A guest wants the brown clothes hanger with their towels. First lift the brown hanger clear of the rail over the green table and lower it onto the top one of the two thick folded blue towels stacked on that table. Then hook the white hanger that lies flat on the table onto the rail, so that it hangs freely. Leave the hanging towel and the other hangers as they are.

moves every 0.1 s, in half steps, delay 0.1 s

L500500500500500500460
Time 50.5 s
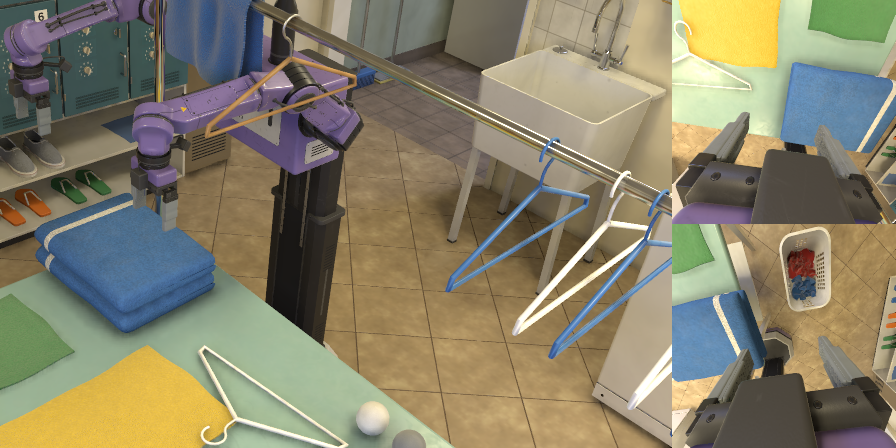C534 R341753708500600500429500570094e400691768 L429753622500600500429500570094e496694673

L497512499503500503460
L491530495510500507467
L485554492519500513500
L479574488529500520500
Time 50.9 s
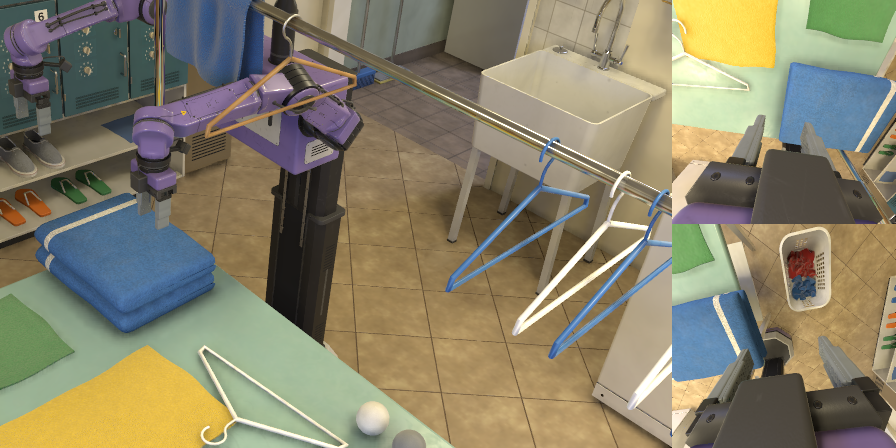C534 R341753708500600500429500570094e400691768 L428757621497600504429495570040e496696670

L478580486533500524500
L479576483536500530500
L482558484537498531500
L486540484538498533500
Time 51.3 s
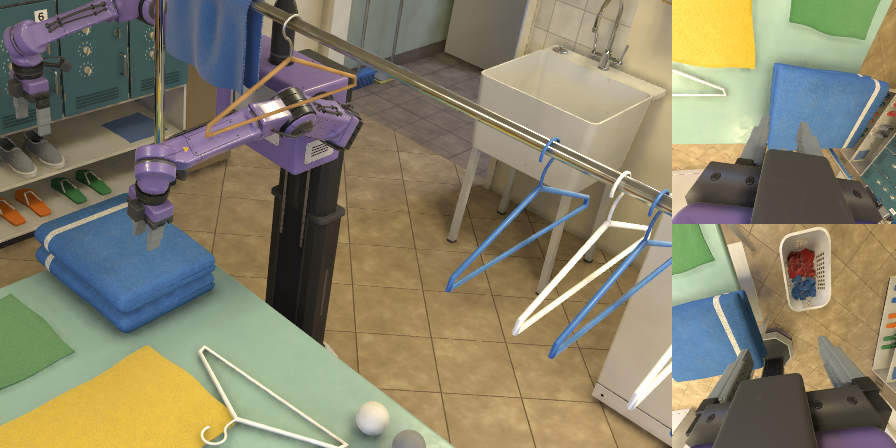C534 R341753708500600500429500570094e400691768 L425769619483596524431471567040e496708662

L491520485536496534500
L494502483535496537500
L498482481533496538500
L504466480533496538500
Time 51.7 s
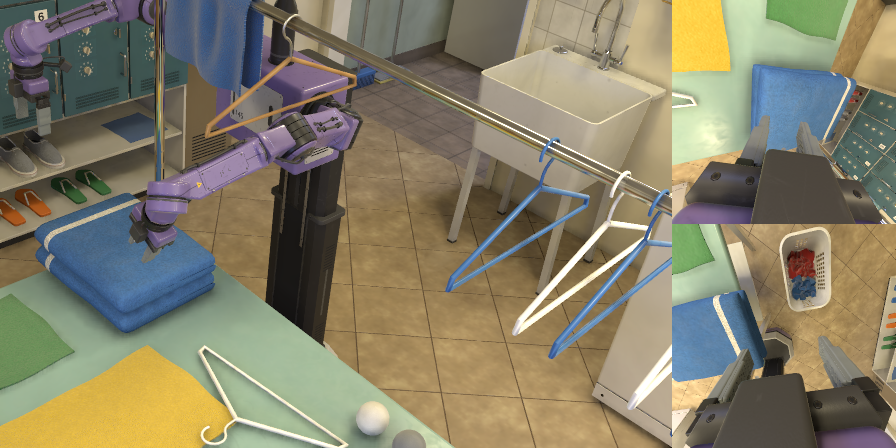C534 R341753708500600500429500570094e400691768 L423771616464584541438446557040e498719657

L511450482533498538500
L517438485533498538500
L523428487531498538500
L530420488531498538500
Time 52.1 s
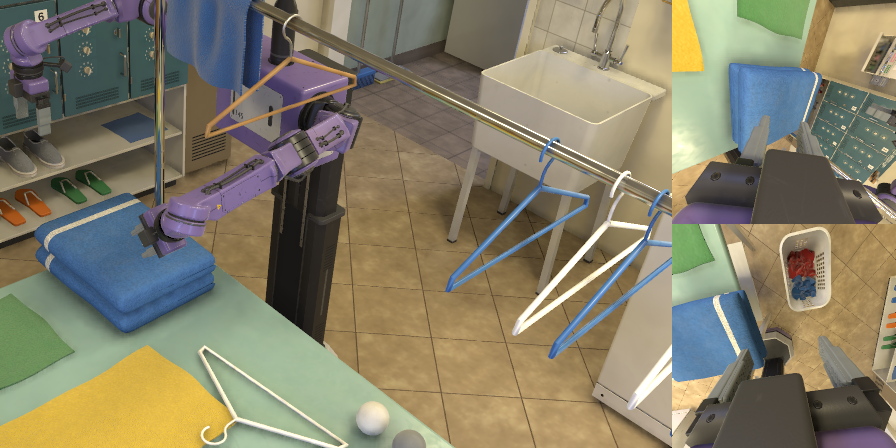C534 R341753708500600500429500570094e400691768 L425762613447565554452424544040e500726654

L538414491533498538500
L545412492535500537500
L555412494537502536500
L564412495537502536500
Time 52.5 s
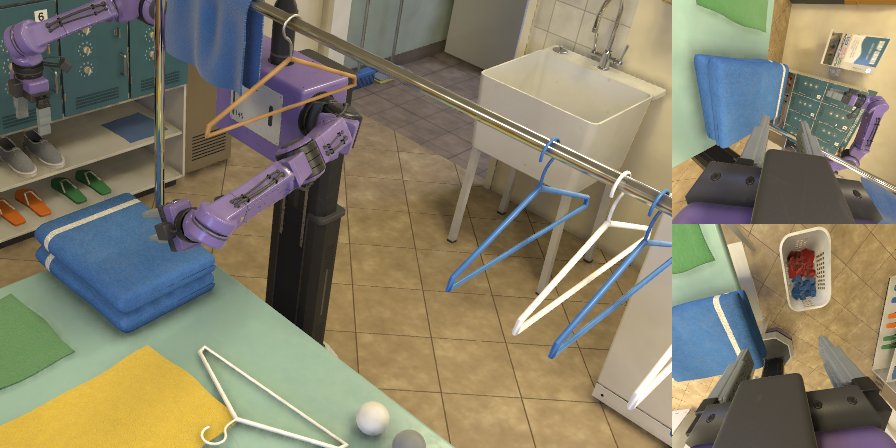C534 R341753708500600500429500570094e400691768 L432748612435542564469409528040e504729652

L575412496536504534500
L587412497538504533500
L600410498536506534500
L610410500536506534500
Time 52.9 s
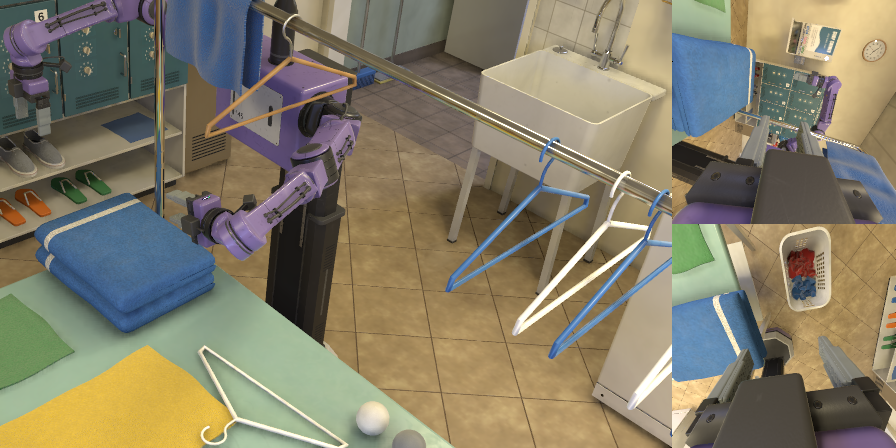C534 R341753708500600500429500570094e400691768 L445733611431515570488401509040e515729649

L618412503532508531500
L625414508530510530500
L628418514526510528500
L626420521521510526500
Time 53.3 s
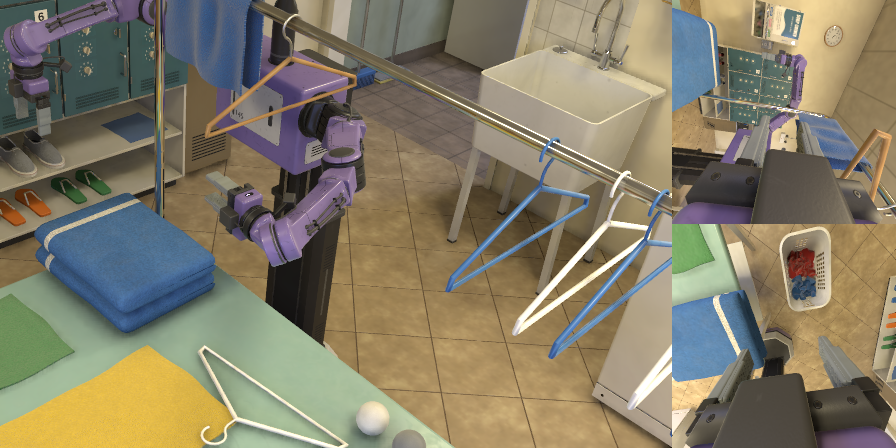C534 R341753708500600500429500570094e399691768 L465719611433491574506400493040e532729649

L624420530516512521500
L621416538513514518500
L608416547511516515500
L590420551508516512500
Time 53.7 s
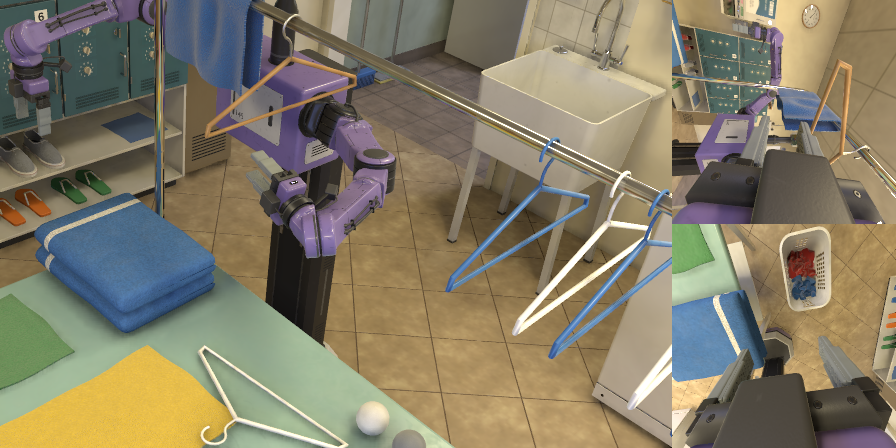C534 R342753708500600500429500570094e399691768 L485706616439477576516403484040e548729652

L563430550503516507500
L537442542502514504500
L516460530500512500500
L506478517
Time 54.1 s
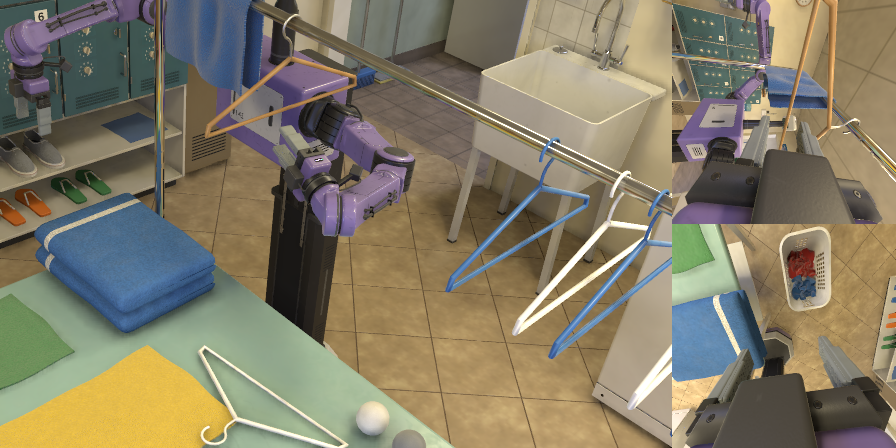C534 R342753708500600500429500570094e400691768 L493696623446474580518403481040e555728654

hold
hold
hold
L489494514
L478488528
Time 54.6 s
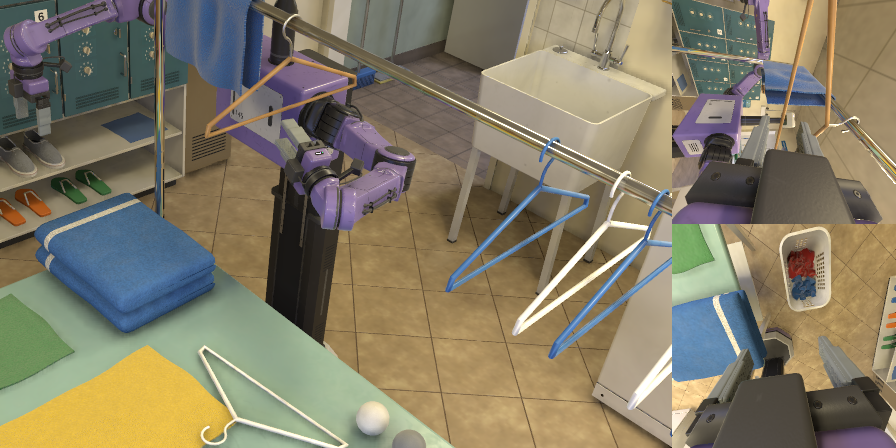C534 R341753708500600500429500570094e400691768 L493695624447474581517403480040e555728655

L468482541
L466482546
L470484545
L476486538
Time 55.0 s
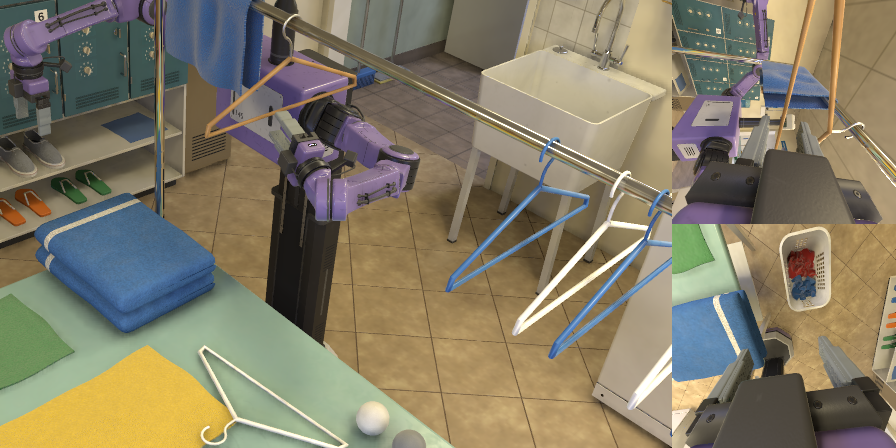C534 R341753708500600500429500570094e400691768 L488692630447474581517403481040e558728656

L479490532
L483492525
L488494517
L493496510
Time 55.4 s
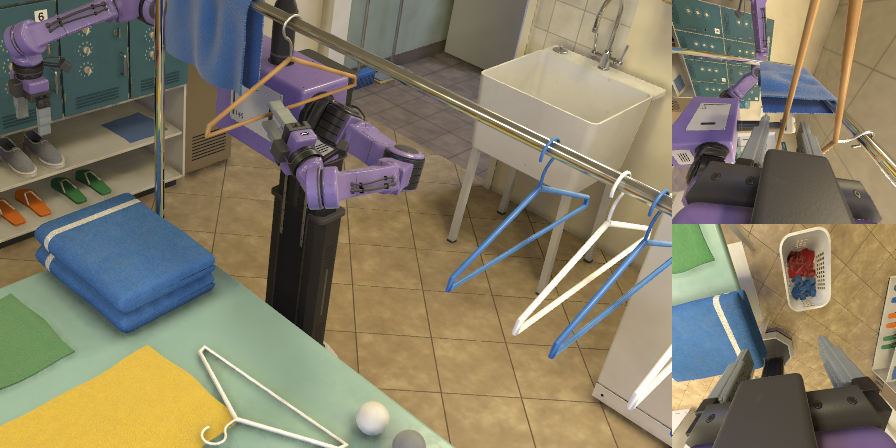C534 R341753708500600500429500570094e400691768 L485691635447474581517403480040e560728657

hold
L501500502500498500460
hold
L500500500
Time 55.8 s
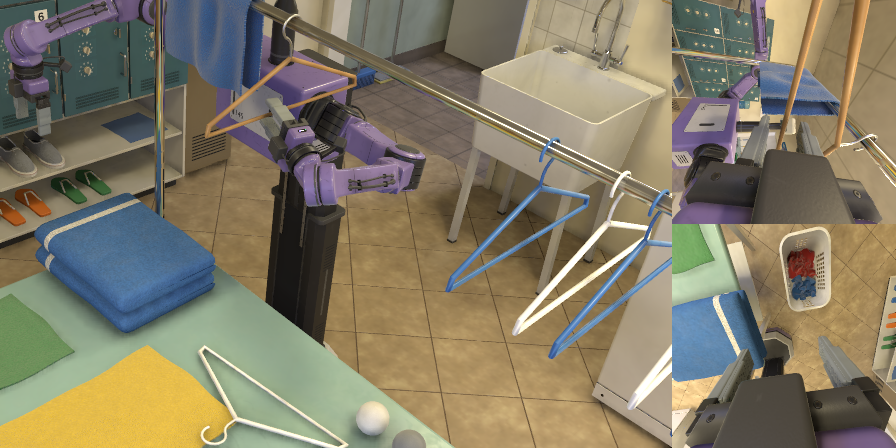C534 R341753708500600500429500570094e400691768 L485690636447474581517403481016e561728657

hold
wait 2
L500490500
L500480500
L497470497
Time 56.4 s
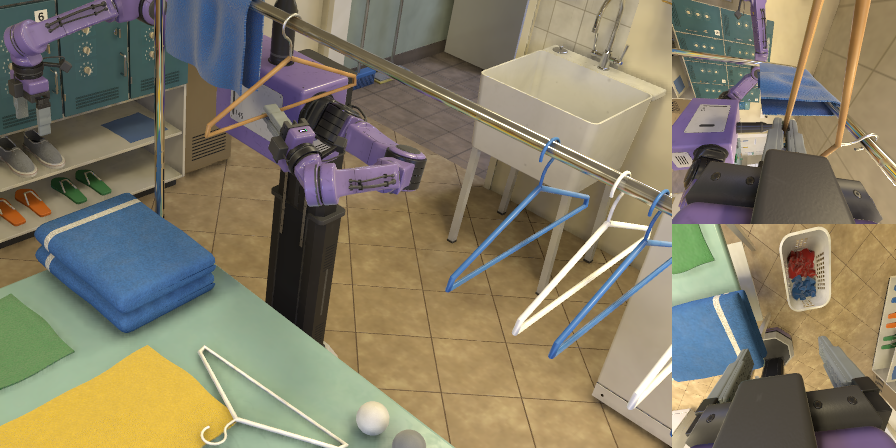C534 R341753708500600500429500570094e400691768 L484690636447474581517403481008e560728657

L493466494
L486464489
L483466483
L480470481
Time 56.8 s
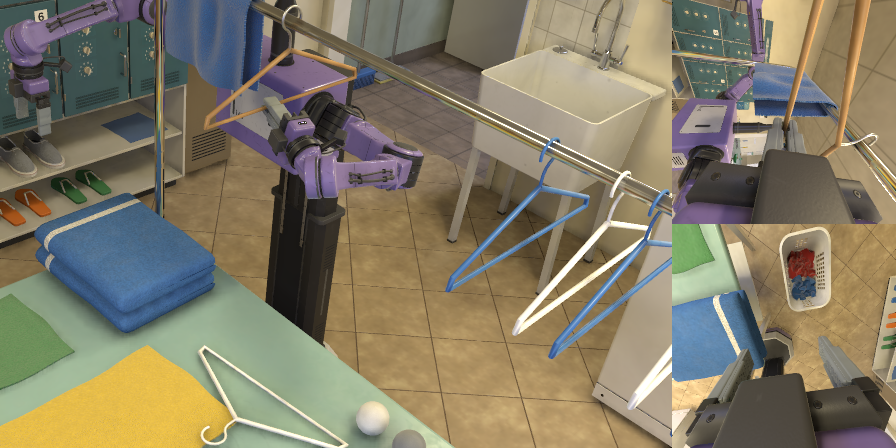C534 R341753708500600500429500570094e400691768 L483685635447475581517403481008e556725656

L476474478
L471480471
L464486466
L462494465
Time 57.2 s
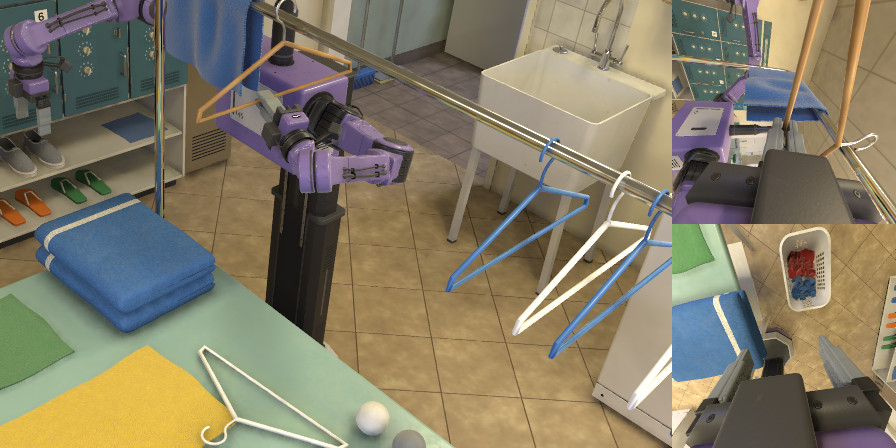C534 R342753708500600500429500570094e400691768 L479681631447475581517403481008e549721654

L464498466
L474500477500500500500
hold
L497500497
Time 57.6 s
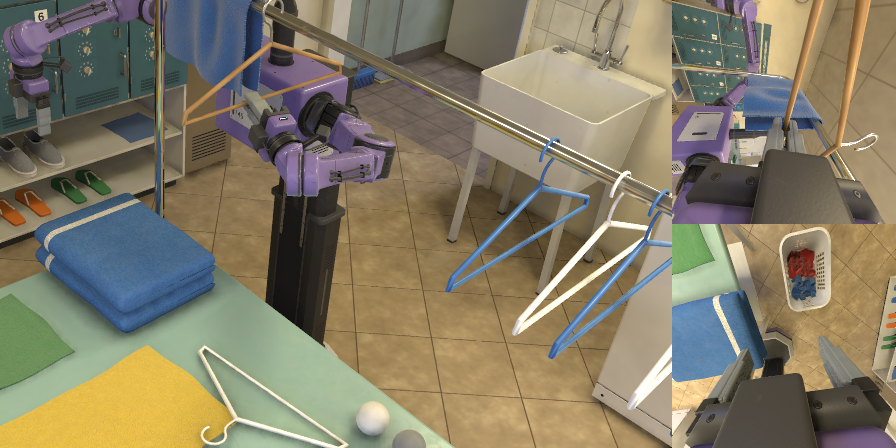C534 R341753708500600500429500570094e400691768 L474680625447474581517403481008e540720652

hold
hold
hold
L497516495501498493500
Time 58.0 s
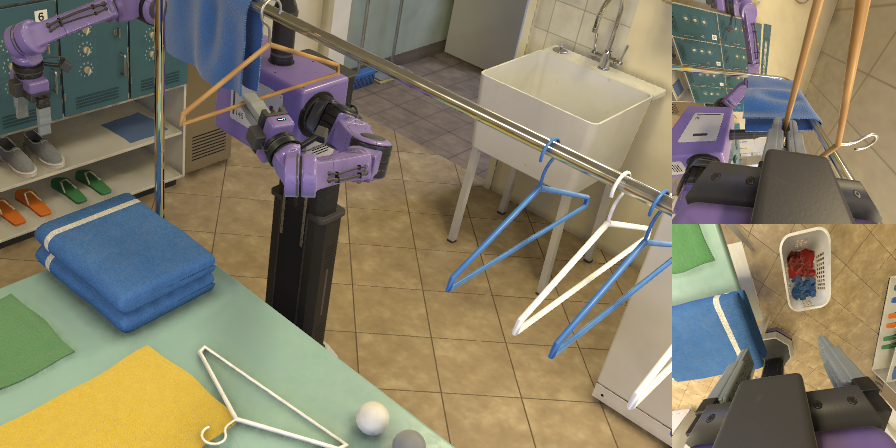C534 R342753708500600500429500570094e400691768 L474680625447475581517403481008e540720652

L494536487500494487500
L493568479501490478500
L494594474499484470500
L498620472497482464500
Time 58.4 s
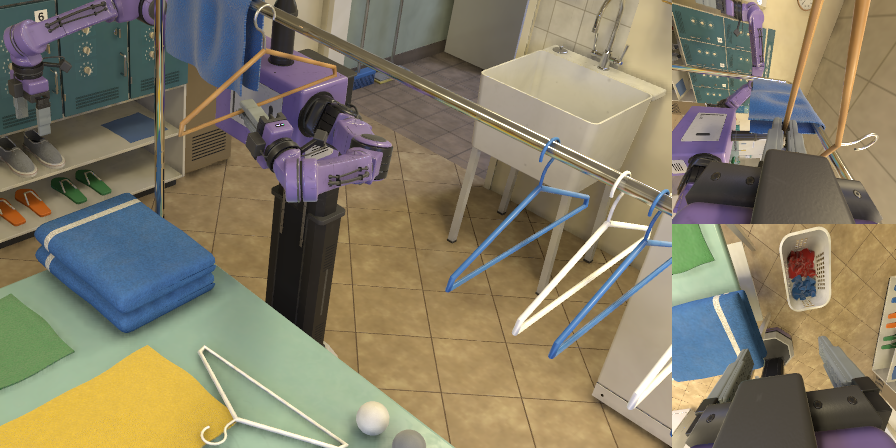C534 R341753708500600500429500570094e400691768 L473687623442479579510402481008e542722652

L503634474495480460500
L509642481491480458500
L511644486491480456500
L508642494491480456500
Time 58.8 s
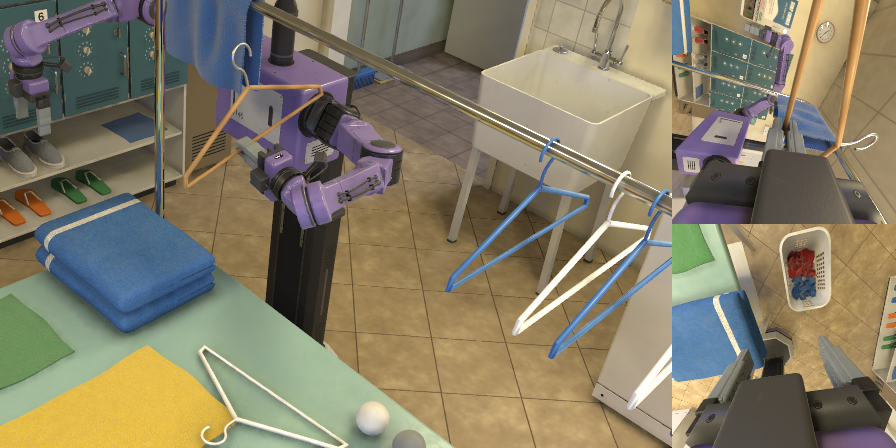C534 R341753708500600500429500570094e400691768 L473709619431494572491402484008e551725653

L504636500492480455500
L498626505494482454500
L492614510496482453500
L480600514497482455500
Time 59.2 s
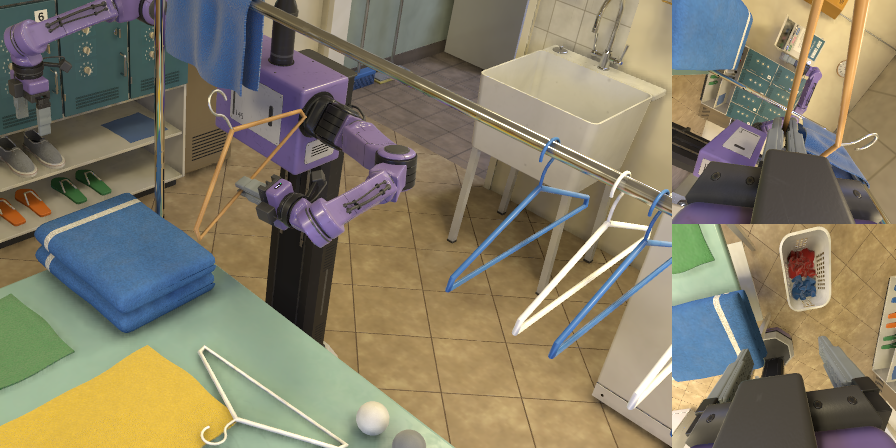C534 R342753708500600500429500570094e400691768 L474731619425516564468406485008e558728656

L470590516497480455500
L462578518498480457500
L454570519499478456500e508508503
L448560520500476458500e503502501
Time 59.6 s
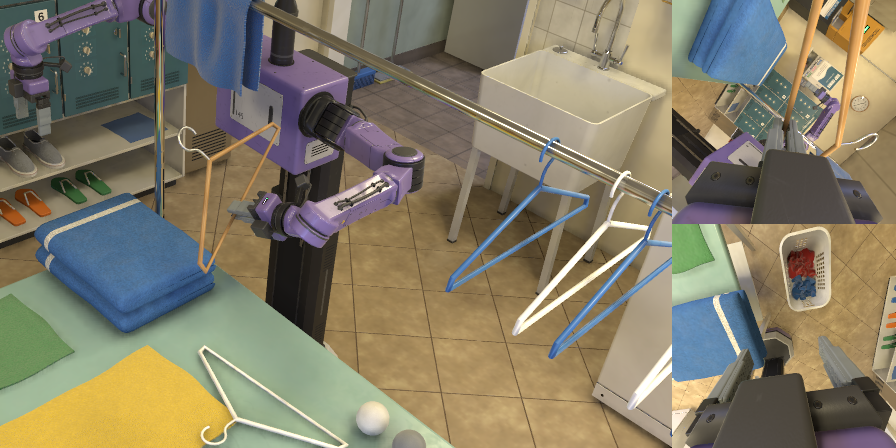C534 R341753708500600500429500570094e400691768 L469745621425535555447417481008e561729658

L440556523500474458500
L436548528499474461500
L429546533499472461500
L425542537499472461500
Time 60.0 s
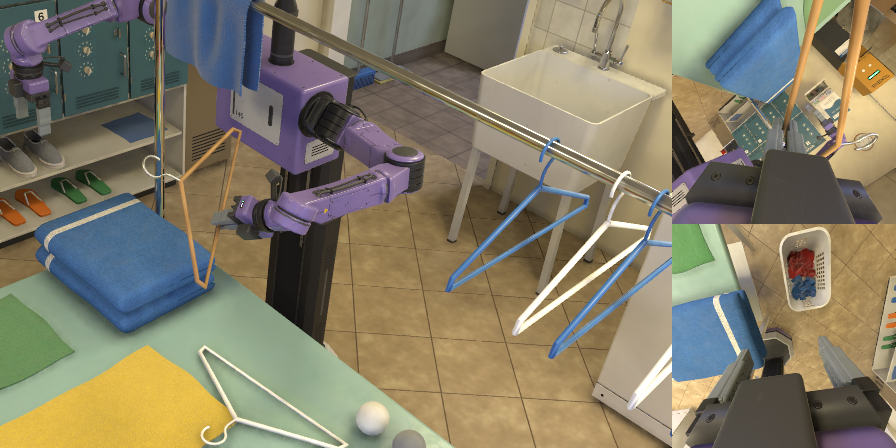C534 R341753708500600500429500570094e400691768 L459755625428553545432432472008e560728657

L419542544499470461500
L415544555498470461500
L414548566497470464500
L418554580495470465500
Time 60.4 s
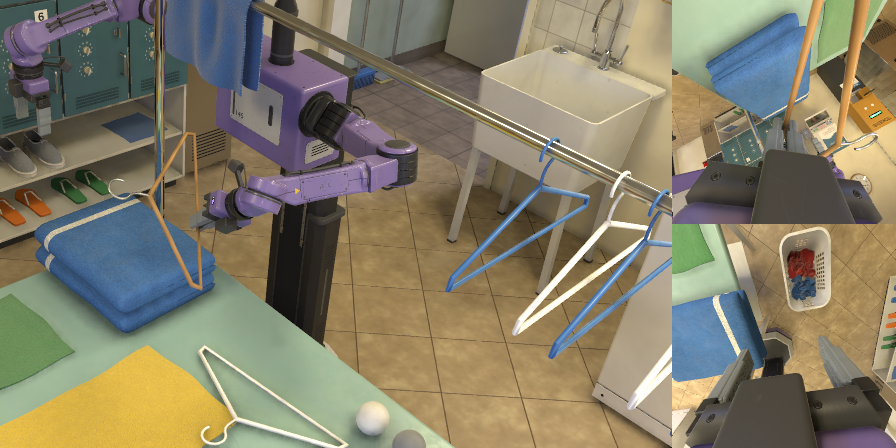C534 R341753708500600500429500570094e400691768 L448761631434567535425446462008e556724656

L423560591493472466500e434446495
L434566599493476466500e427442499
L446572602491480467500e418440503
L461578606489484467500
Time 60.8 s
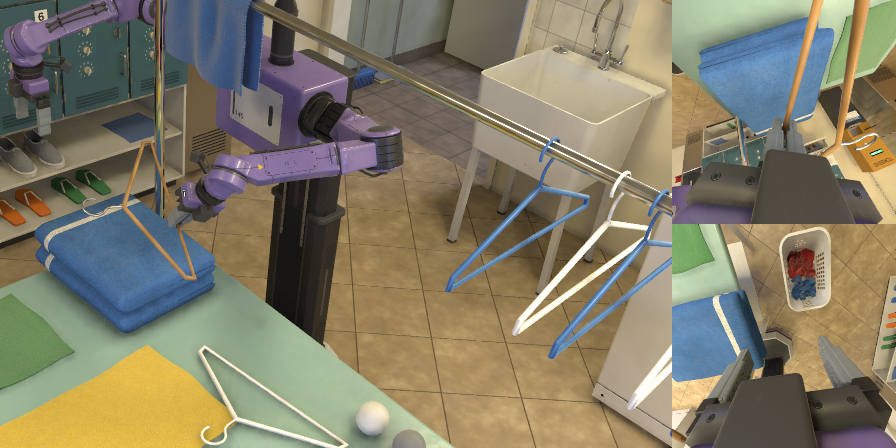C534 R341753708500600500429500570094e400691768 L434772646446582522422462451008e542712655

L476582606487488467500
L491582599487490467500
L501574588486494469500
L506560570488496475500e420456528
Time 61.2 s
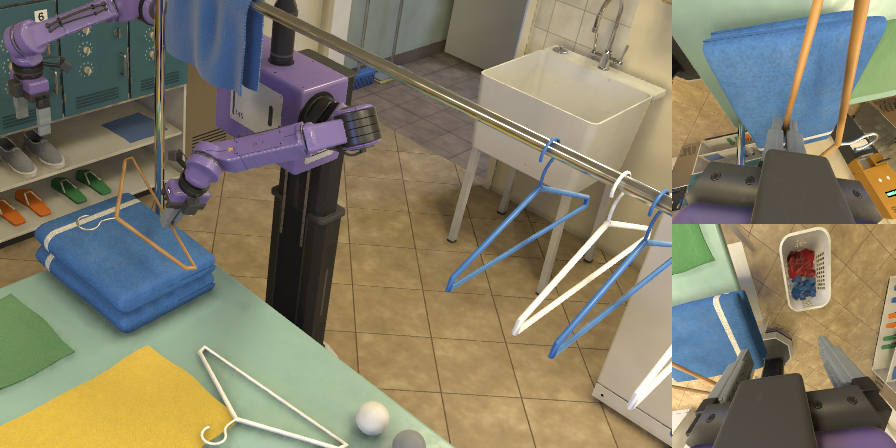C534 R341753708500600500429500570094e400691768 L430786663462592512419473447008e526701659

L507544552489498481500e438470524
L505526531e463484515
hold
hold
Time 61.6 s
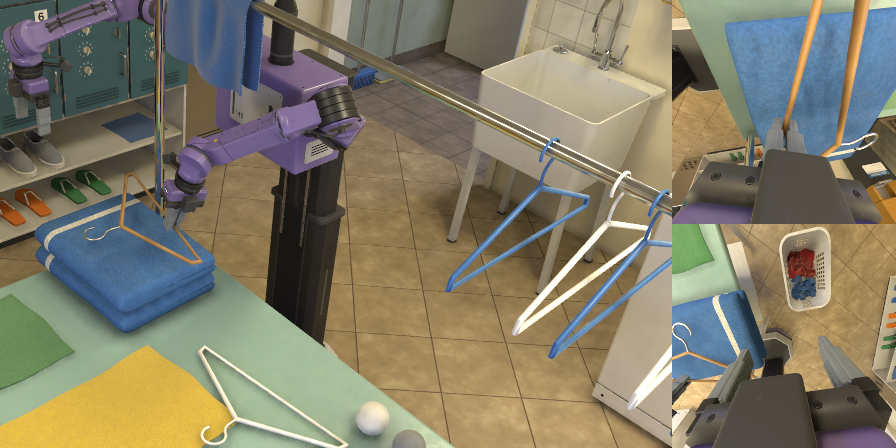C534 R341753708500600500429500570094e400691768 L430793671471596506418479447008e518697662

hold
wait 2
L500502500
L500506500
L500510500
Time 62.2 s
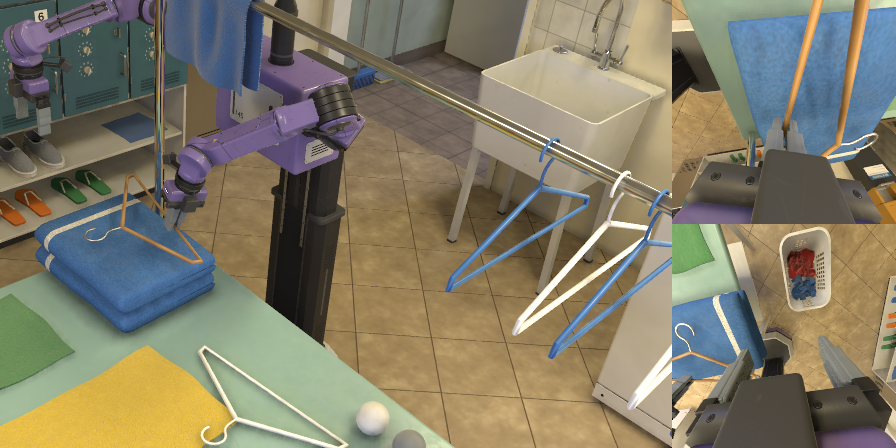C534 R341753708500600500429500570094e400691768 L431793671471596506418479447008e518697662

L500512500
L500512500
L500512500
L501512502
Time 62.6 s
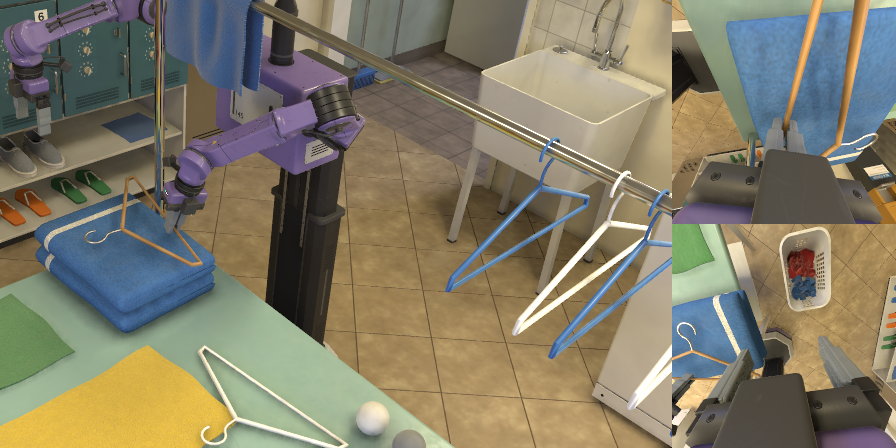C534 R341753708500600500429500570094e400691768 L430795671471596506418479448008e517698662

L501512502
L500512500
L500512500
L500514500
